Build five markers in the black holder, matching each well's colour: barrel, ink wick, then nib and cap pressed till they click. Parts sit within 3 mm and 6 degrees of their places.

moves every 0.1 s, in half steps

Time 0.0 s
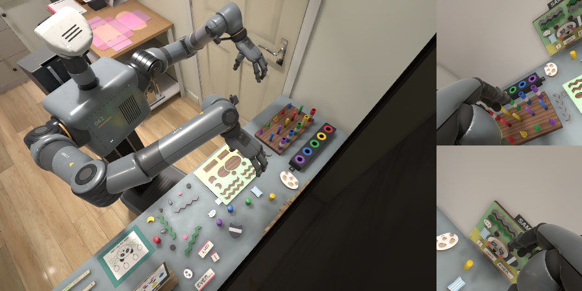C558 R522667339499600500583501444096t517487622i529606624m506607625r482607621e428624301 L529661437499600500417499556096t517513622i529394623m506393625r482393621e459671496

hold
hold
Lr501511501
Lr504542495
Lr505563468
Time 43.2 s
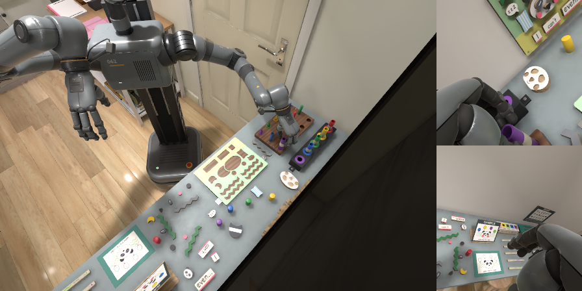C558 R416627351500600501508501400096t517487622i529606623m506607625r482607621e331608389 L571718391500600500441500581024t517473624i525433625m506432625r487460566e519686490

L500516500t500498500i500501500m500501500r500500501
Lt500498500i500501500m500501500r500500498
Lt500501500i500501500r500500499
Lt500497499i500502499m500502499r500500499
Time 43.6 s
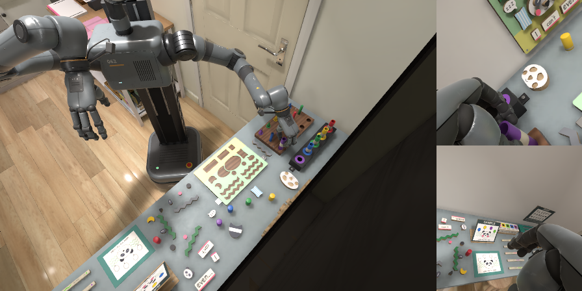C558 R416627351500600501508501400096t517487622i529606623m506607625r482607621e331608389 L570720391500600500441500581021t517472623i525434624m506434624r487460565e519686490

Lt499500500i500501500m500501500r500500501
Lt500497500m500501500
Lt500498500r500500498
Lt500501500r500500499
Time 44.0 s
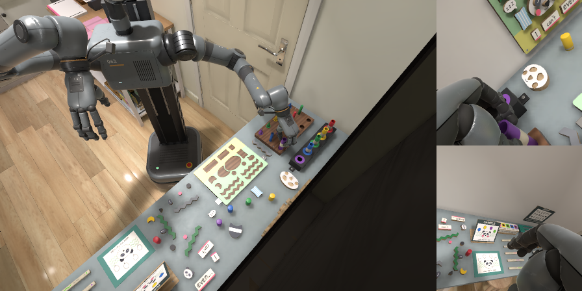C558 R416627351500600501508501400096t517487622i529606623m506607625r482607621e331608389 L571720391500600500441500581018t517469623i525435624m506435624r487460566e519686490

L503500498500502500500t500501500r500500501
Lt500497500i500504500m500504500
hold
Lt500499500i500504500m500504500
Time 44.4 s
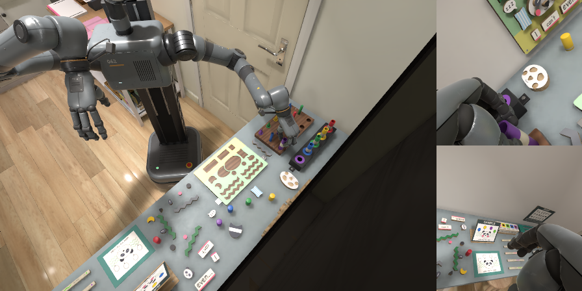C558 R416627351500600501508501400096t517487622i529606623m506607625r482607621e331608389 L571720390500600500442500581015t517469624i525437625m506437625r487460567e519686490

Lt500498500i500501500m500500499
L499500498t501496499r500500498
Lt501494499i500501500m500501500r500500497
Li500502499m500502500
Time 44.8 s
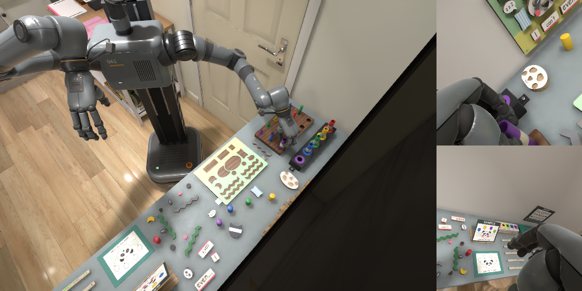C558 R416627351500600501508501400096t517487622i529606623m506607625r482607621e331608389 L571720390500600500442500581015t517468624i525437625m506437624r487460564e519686490

Lt500496499i500503499r500500497
hold
hold
L500488500
L500472500
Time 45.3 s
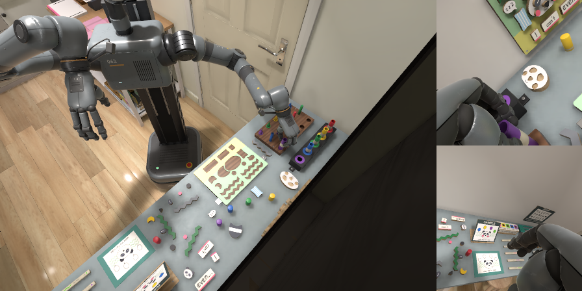C558 R416627351500600501508501400096t517487622i529606623m506607625r482607621e331608389 L571719390500600500442500581015t517469624i525437625m506437625r487460562e519686490

L505448496497498500500
L510428490496498498500
L518438480491496491500
L526464471481494484500
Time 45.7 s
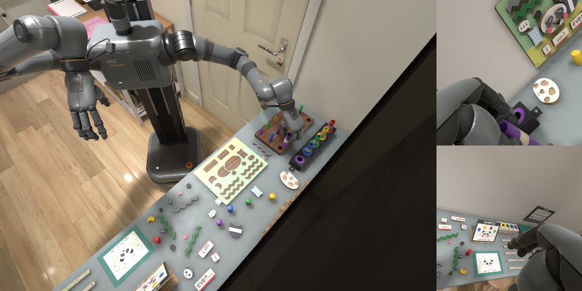C558 R416627351500600501508501400096t517487622i529606623m506607625r482607621e331608389 L573708388502600498441503581015t517469624i525437625m506437625r487460562e522683488

L533484466476492480500
L536492464475490479500
L533498466476490480500
L526504474479492485500
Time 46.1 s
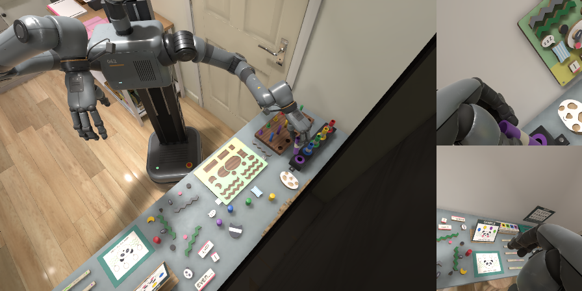C558 R416627351500600501508501400096t517487622i529606623m506607625r482607621e331608389 L580705380516597482438525574015t517469624i525437625m506437625r487460562e519689485

L517514483487496489500
L510524490
L504522495
hold
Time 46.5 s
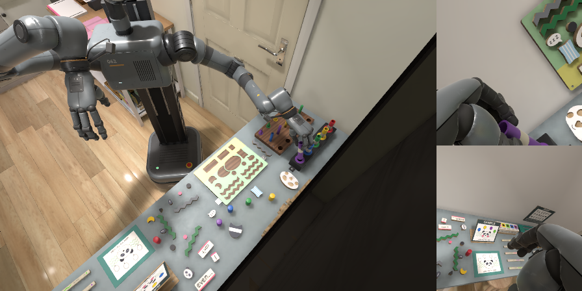C558 R416627351500600501508501400096t517487622i529606623m506607625r482607621e331608389 L584708377523594475438534570015t517469624i525437625m506437625r487460562e517693483

L500502500
hold
hold
L501502502498500497500
L501504502497500492500
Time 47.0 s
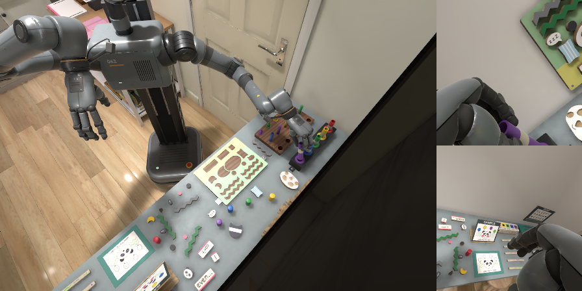C558 R416627351500600501508501400096t517487622i529606623m506607625r482607621e331608389 L584709377524594474438535570015t517469624i525437625m506437625r487460562e517693483

L500508503497500492500
L498510501
L498510501
L497510502
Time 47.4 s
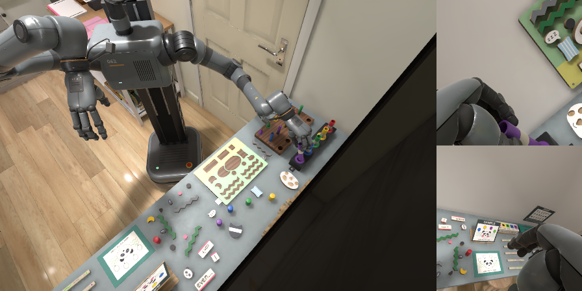C558 R416627351500600501508501400096t517487622i529606623m506607625r482607621e331608389 L584711377527592473439538570015t517469624i525437625m506437625r487460562e515695483

L498510504502500503500
L500506500506500505500
L509502491514500512500
L516498481521500519500e549452465
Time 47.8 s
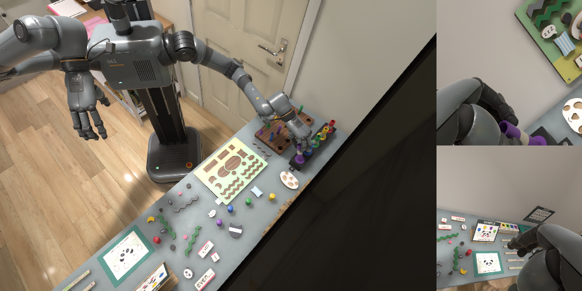C558 R416626351500600501508501400096t517487622i529606623m506607625r482607621e331608389 L584713377522595478438531572015t517469624i525437625m506437625r487460562e517693482

L521500478526498523500
L521502478526498523500
L519504481525500521500
L515504484520500518500
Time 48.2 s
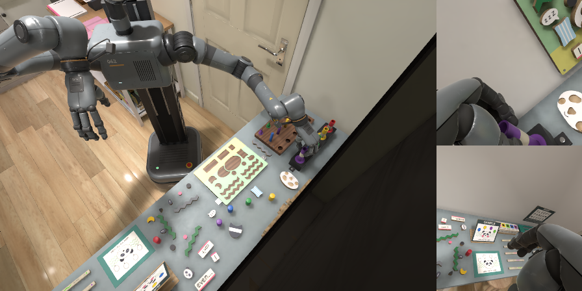C558 R416627351500600501508501400096t517487622i529606623m506607625r482607621e331608389 L588714372506600497434506575015t517469624i525437625m506437625r487460562e527682470

L510504490513500511500
hold
L500498500501500502500
hold
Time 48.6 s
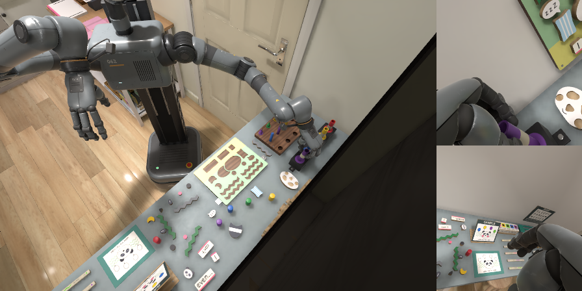C558 R416627351500600501508501400096t517487622i529606623m506607625r482607621e331608389 L589714371500600503434498575015t517469624i525437625m506437625r487460562e528680465

hold
L495512504494500492500
L489522505491500487500
L492526506493500490500
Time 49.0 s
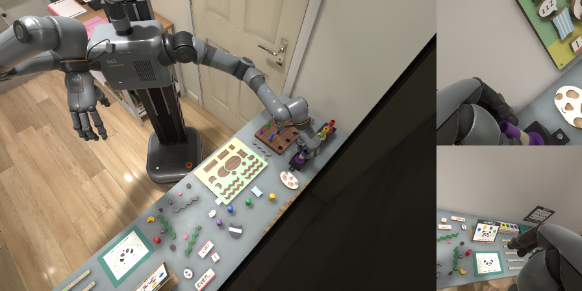C558 R416627351500600501508501400096t517487622i529606623m506607625r482607621e331608389 L588716372504600501434502575015t517469624i525437625m506437625r487460562e527682468

L497522502t501497499i500502499
L498518501t500499500i500501500m500501500
L500510500t500501500i500499500m500499500
Lt500501500i500498500m500498500
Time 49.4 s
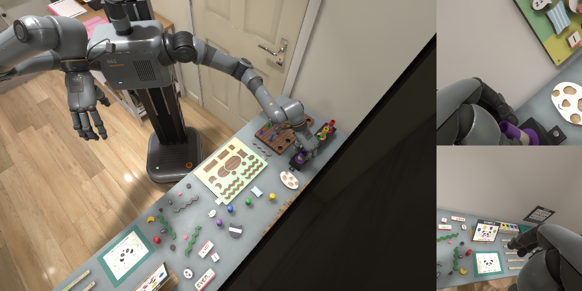C558 R416627351500600501508501400096t517487622i529606623m506607625r482607621e331608389 L588720372507600499434505575016t517469624i525437625m506437625r487460562e526684469

Lt500502500i500498500m500497500
Lt500503500i500497500m500497500
Lt500505500i500496500m500496500r500500501
Lr500500503
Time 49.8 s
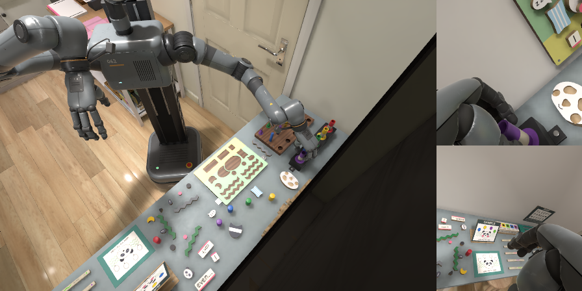C558 R416627351500600501508501400096t517487622i529606623m506607625r482607621e331608389 L588720372507600499434505575023t517473624i525433625m506433625r487460562e526684469

Lr500500504
L500492500
L500478500r500500502
L498456501
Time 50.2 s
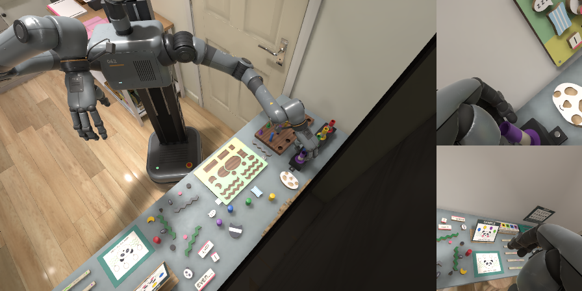C558 R416627351500600501508501400096t517487622i529606623m506607625r482607621e331608389 L588718372507600499434505575027t517475624i525431625m506431625r487460566e526683469

L497430502
L483428515501502502500t500499500i500501500
L458454541502506503500t501495499i500502499m500502499r500500499
L439488562502510503500t500498500i500502500m500502500r500500501
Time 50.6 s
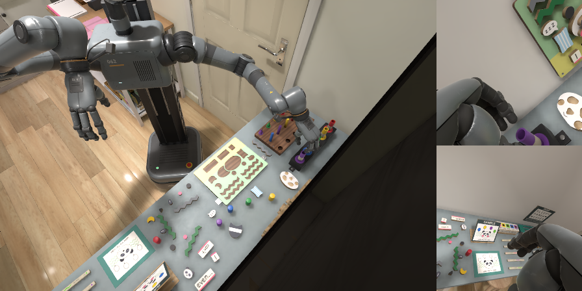C558 R416627350500600501508501400096t517487622i529606623m506607625r482607621e331608389 L584706376506600499436504576025t517474623i525432624m506432624r487460566e527680474

L433508571501510504500t500499500i500501500m500501500r500500501
L432518574502510506500t500498500i500501500m500501500r500500498
L431520572502510506500t500501500i500499500r500500499e459516579
L435522567502510506500t500497500i500502500m500502500r500500499
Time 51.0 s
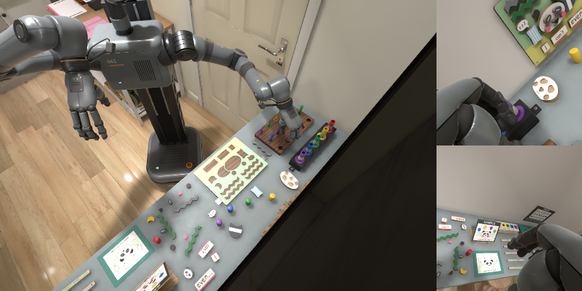C558 R416627351500600501508501400096t517487622i529606623m506607625r482607621e331608389 L569708392503600499441503581022t517472623i525433624m506433624r487460565e519685491

L443526558502510506500t500500501i500501500m500501500r500500501
L460534544502508506500t500498500
L478544524t500501500r500500501
L490550510t500496500i500504500m500504500
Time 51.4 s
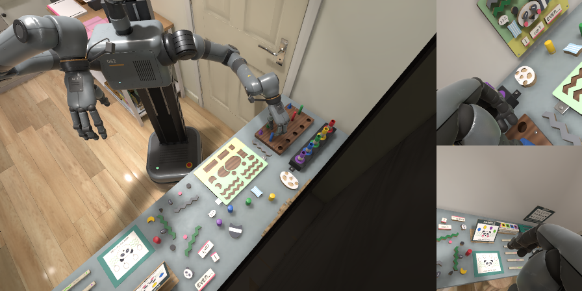C558 R416626351500600501508501400096t517487622i529606623m506607625r482607621e331608389 L560715401500600500446500584020t517471624i525434624m506434624r487460566e511688501

L497544502
L498532501t500499500i500502500m500501500
Lt500496499i500501500m500502500r500500499
Lt500499500i500501500r500500501
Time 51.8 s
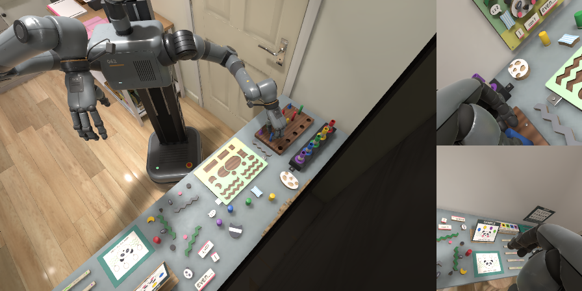C558 R416627351500600501508501400096t517487622i529606623m506607625r482607621e331608389 L560721402500600500446500584014t517468624i525438624m506437624r487460566e509690501

Lt500497499m500501500r500500499
L500500500t500497499i500502499m500501499r500500498
Lt500501500i500501500m500501500r500500501
Lm500500501r500500501
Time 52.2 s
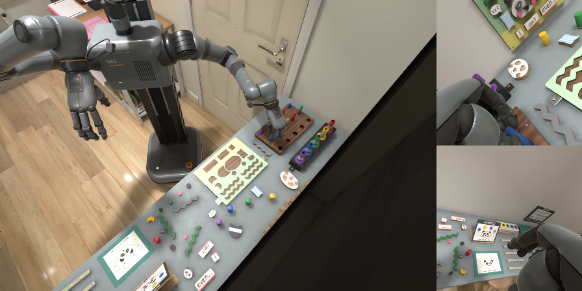C558 R416627351500600501508501400096t517487622i529606623m506607625r482607621e331608389 L560721402500600500446500584009t517465623i525439624m506439624r487460565e509690501

Lt500501500i500499500m500500501
L502498496t500501500
L505498494500500497500t500500501i500501500m500502499
L504498495t500497501i500503501m500506500
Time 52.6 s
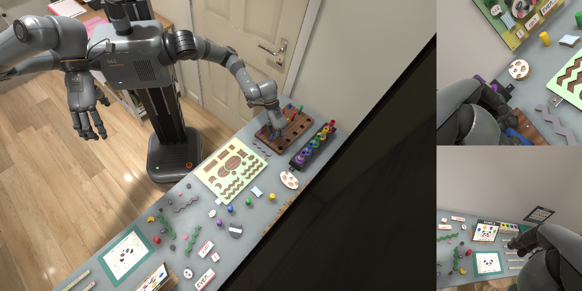C558 R416627351500600501508501400096t517487622i529606623m506607625r482607621e331608389 L560721401500600500446500584011t517467623i525439624m506440625r487460567e510690501

Lt500496500m500505500
Lt500494500i500505500m500505500
Lt500499500i499506500m500500499
Lt500497499i500502499m500502499
